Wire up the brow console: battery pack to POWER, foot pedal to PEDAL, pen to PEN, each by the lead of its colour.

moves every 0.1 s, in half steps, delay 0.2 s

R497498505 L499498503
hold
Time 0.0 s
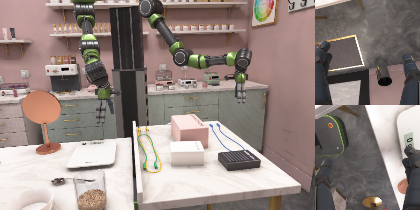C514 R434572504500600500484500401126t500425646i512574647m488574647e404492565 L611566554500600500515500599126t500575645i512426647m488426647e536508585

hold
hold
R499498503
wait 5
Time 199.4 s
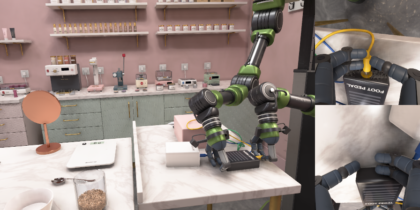C514 R549598420517599502482501598024t500479629i512520631m488520631e600540495 L589597432496598517510517402005t500511627i512491630m488488631e678552451

R515504501 L484496497
R515504501 L484496497
R515504501 L484496497
hold
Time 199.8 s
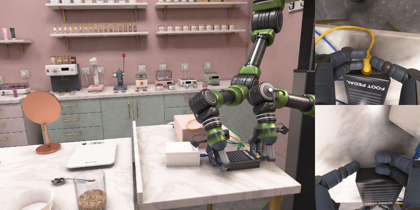C514 R549598420517599503483500598024t500479629i512520631m488520630e601540496 L588597432497598517510517402005t500511627i512491630m488488631e676551451

hold
L491498497
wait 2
R517504501
L491496497
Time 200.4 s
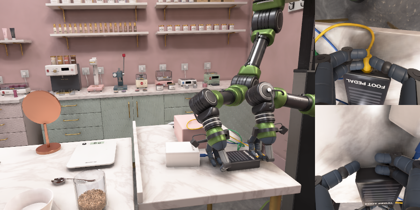C514 R549598420517599502482501598024t500479629i512520631m488520630e601540495 L587596432497598517510517402004t500511627i512491630m488489631e675551451

R520506502 L489496497
hold
hold
Rm500501501
L488496495
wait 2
R515504501 L491498499
R511502501m500502501 L496500499
R506502500 L500500500
R503500501 L504502499
R503500501 L506502500
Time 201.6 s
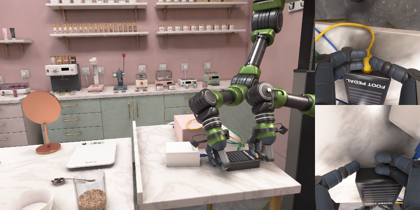C514 R549598420517598503482500598024t500479629i512520631m488520630e600540495 L587596432496598517510517402004t500511626i512491630m488489631e675551451

Rm500501501 Lt500491495i500509495m500510494
L506502500t500493497i500507497m500508496
L506502500t500496499i500505498m500506497
hold
Lt500494497m500507496
hold
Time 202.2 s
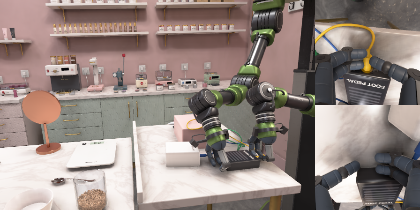C514 R549598421517598503483500599024t500479629i512520631m488521631e600540495 L587596432496598517510517402005t500512628i512491630m488488631e676551451

Lt500493497i500506497m500508496
Rm500499500
R502500499 Lt500497498i500502498m500504497
R499498498 Lt500504501i500495500m500497499
R497484499m500500499 Lt500509501i500490500m500492499
R495470497 L506500500t500510502i500490501m500492500
R496460499 L508486498m500494500
R496458499 L509470495t500503501
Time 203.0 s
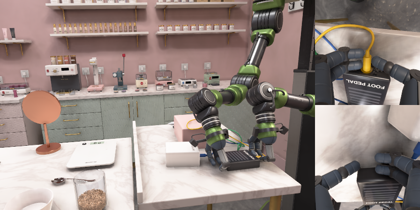C514 R548595420517598503483500599024t500479629i512520631m488520630e600539495 L587596432496598517510517402022t500520629i512482630m488481631e676551451

R498470501 L510460493i500499500m500499500
R500482500 L510460493t500499500
L509472495
hold
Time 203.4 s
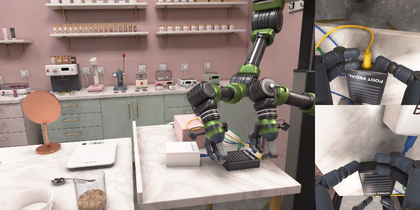C514 R547591420517598503483500599024t500479629i512520631m488520630e599539495 L588591431496598517510517402025t500522630i512480631m488480631e676551451

hold
R504500499 L504498499
hold
hold
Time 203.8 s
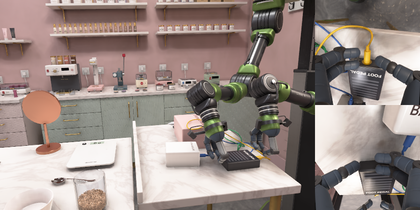C514 R547590420517598503483500599024t500479629i512520631m488520630e599538495 L589589431496598517510517402024t500521629i512480631m488480631e676551451

R504498501 L506500498502490508500
R505498503 L508498499505478515500
R506496505498500501500 L510496499508462525500
R506496506 L515492500510448532500
R507494508496500499500 L515492501514438538500
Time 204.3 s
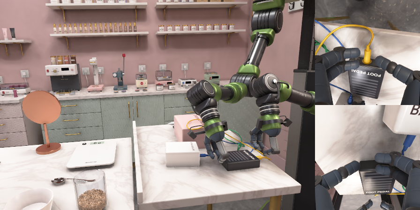C514 R547590420517598503483500599024t500479629i512520631m488520630e599539495 L589589431490598518516519403024t500521629i512480631m488480631e679552451

R507494508 L517490501517430539500
R509492510496500499500 L516490503518426538500
R509490510496500499500 L517488501518424538500
R510488512494502500500 L515490501520424536500
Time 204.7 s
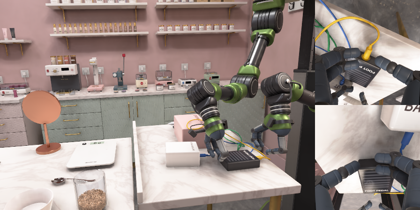C514 R548589422518598501483502599024t500479629i512520631m488520630e600540497 L590587431465592517542532415024t500521629i512480631m488480631e688556452

R510488512494502500500 L517490501521422533500
R511488513493500498500 L516490503523422533500
R511486515493500498500 L516488503524422530500
R512484517493500498500 L516488503524422528500
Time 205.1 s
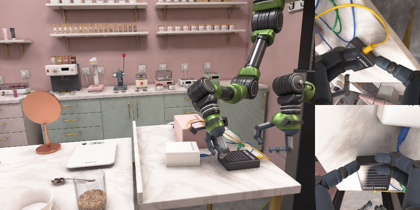C514 R549587423518598497484506599024t500479629i512520631m488520630e602543499 L592585432443582507565550442024t500521629i512480631m488480631e697559453

R515482520493500498500 L514488504526420528500
R513480521491500499500 L516488503527420525500
R516478522491500497500 L513488502529420524500
R516478522491502497500 L513488502528420523500
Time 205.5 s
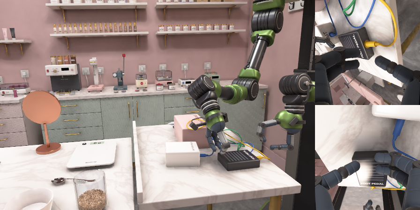C514 R551584426519598492484511598024t500479629i512520631m488520630e604545503 L593582432431571487572568485024t500521629i512480631m488480631e703560455

R516476524489502497500 L513488502529420520500
R516476524489502497500 L513488502529420520500
R516476524489500497500 L513488502531420517500
R518476524489500497500 L511486503533420517500
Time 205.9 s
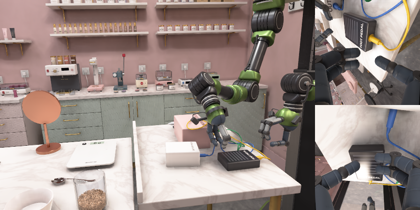C514 R552580430520597486485517597024t500479629i512520631m488520630e606548507 L595580432433566467561575526024t500521629i512480631m488480631e705560456

R516476524489500497500 L511484503533420517500
R517476526489500497500 L511484501534420514500
R516476524491500497500 L511486503534420514500
R516478524491500497500 L511484501535422512500
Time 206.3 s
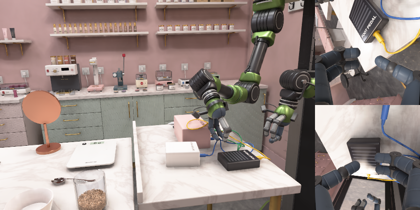C514 R554577433522596481486523596024t500479629i512520631m488520630e608551511 L596578432443567453539573557024t500521629i512480631m488480631e704560456

R516480522491500497500 L511484501537422511500
R515480520491500497500 L511484501538422509500
R514482519493500498500 L511484501538422509500
R514482517493500498500 L511484501538422509500
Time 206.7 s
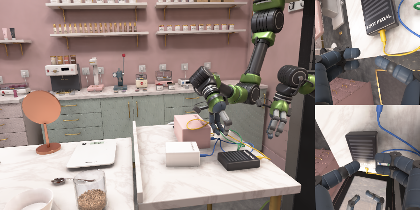C514 R557572438523594475486529595024t500479629i512520631m488520630e610552514 L598575433463575445500559581024t500521629i512480631m488480631e700560456

R512484517495500497500 L511484501540422506500
R511486515495500497500 L511482501540422506500
R511486515495500497500 L510482499542422506500
R511488513496500499500 L512482498542422506500
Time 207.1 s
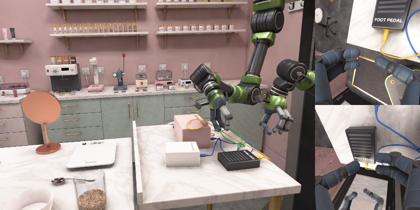C514 R558570440524593472487532594024t500479629i512520631m488520630e612553517 L599572433480584450466542584024t500521629i512480631m488480631e695558455

R510488512496500499500 L512482498543424503500
R509490510496500499500 L512482498543424503500
R509492510 L511482501545426502500
R509494508497500499500 L512482498543430503500
